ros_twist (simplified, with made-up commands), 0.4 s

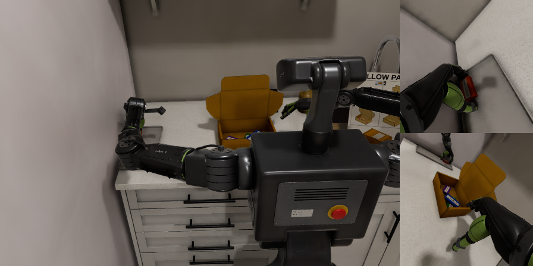R 480 -99 1031, 14 21 -97, 57 78 25, 96, tips 15 -12 123, 21 106 124, 4 106 125, -13 107 122, -28 104 102. L 602 557 933, -1 18 -98, -99 -15 -2, 75, tips 15 -2 125, 24 -92 126, 6 -92 125, -10 -40 66, -22 -39 60. Base. Camera -603 257 1744, 82 2 -56, 0 -100 -4

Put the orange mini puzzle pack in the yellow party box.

right_twist: {linear: {x: 0.000, y: 0.000, z: 0.000}, angular: {x: 0.00, y: 0.00, z: 0.00}}
right_gripper: {position: 0.096}
right_thumb: {thumb_x: 0.000, thumb_y: 0.000, thumb_z: 0.000}
right_index: {index_x: 0.000, index_y: 0.000, index_z: 0.000}
right_middle: {middle_x: 0.000, middle_y: 0.000, middle_z: 0.000}
right_ring: {ring_x: 0.000, ring_y: 0.000, ring_z: 0.000}
right_little: {little_x: 0.000, little_y: 0.000, little_z: 0.000}
left_twist: {linear: {x: 0.000, y: 0.000, z: 0.000}, angular: {x: 0.00, y: 0.00, z: 0.00}}
left_gripper: {position: 0.066}
left_thumb: {thumb_x: 0.000, thumb_y: -0.011, thumb_z: 0.000}
left_index: {index_x: 0.000, index_y: 0.010, index_z: 0.000}
left_middle: {middle_x: 0.000, middle_y: 0.017, middle_z: 0.000}
left_ring: {ring_x: 0.000, ring_y: 0.000, ring_z: 0.000}
left_little: {little_x: 0.000, little_y: 0.000, little_z: 0.000}
cmd_vel: {linear: {x: 0.000, y: 0.000}, angular: {z: 0.000}}
